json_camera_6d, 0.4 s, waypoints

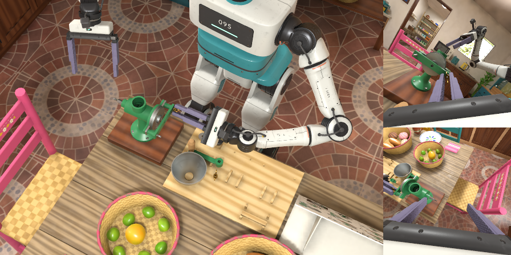R -317 -186 1695, -1 86 51, -99 -8 11, 128. L -48 -59 1753, -89 -40 23, 33 -90 -30, 15. Base. Camera 1664, -1 -49 -87
{"right": {"position": [-0.317, -0.186, 1.695], "rotation": [-0.138, 0.507, -0.851, -0.990, -0.083, 0.111], "gripper": 0.128}, "left": {"position": [-0.048, -0.059, 1.753], "rotation": [-0.324, 0.191, -0.927, 0.326, -0.897, -0.299], "gripper": 0.015}, "base": [0.000, 0.000, 0.000]}

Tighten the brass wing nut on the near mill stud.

{"right": {"position": [-0.316, -0.186, 1.695], "rotation": [-0.138, 0.508, -0.850, -0.990, -0.083, 0.111], "gripper": 0.128}, "left": {"position": [-0.046, -0.062, 1.751], "rotation": [-0.327, 0.181, -0.928, 0.324, -0.901, -0.290], "gripper": 0.040}, "base": [0.000, 0.000, 0.000]}
